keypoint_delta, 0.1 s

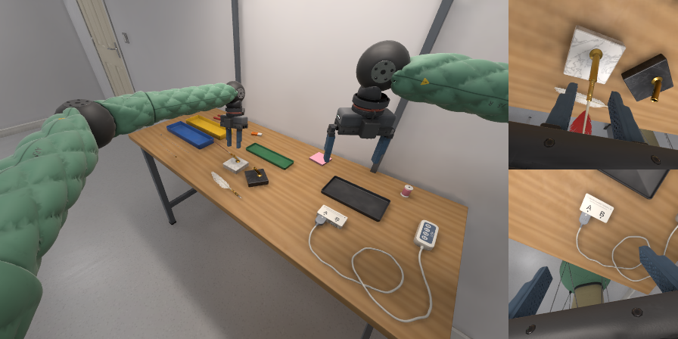R 244 301 440, 0 100 0, 100 0 -5, 110. L -88 470 783, -3 95 -30, 84 -13 -53, 40. Camera 583, 0 61 79, 100 0 0

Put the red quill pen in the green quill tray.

R500500500500500500500500500 L495514492502499500502499500
